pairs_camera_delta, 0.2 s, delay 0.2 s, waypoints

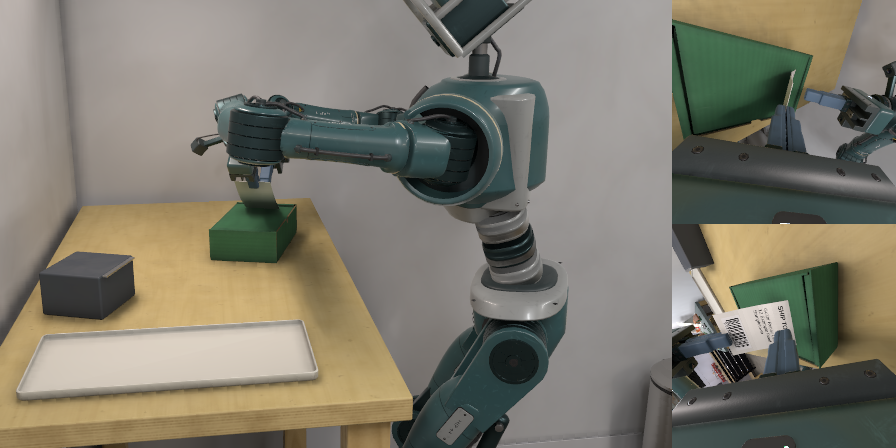R -158 -79 1755, -9 87 -48, 8 48 87, 0. L -169 -88 1644, 9 56 83, 11 -83 55, 0. Base. Camera 512, 0 -96 -27

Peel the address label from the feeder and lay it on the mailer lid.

R: position x=-6 y=+16 z=-52 rotation rx=+0.5 ry=+0.0 rz=-0.1 | L: position x=-2 y=+48 z=-14 rotation rx=+3.3 ry=+0.2 rz=-0.4 grip=+1 | base forward=-1 left=+0 turn_left=+0.0
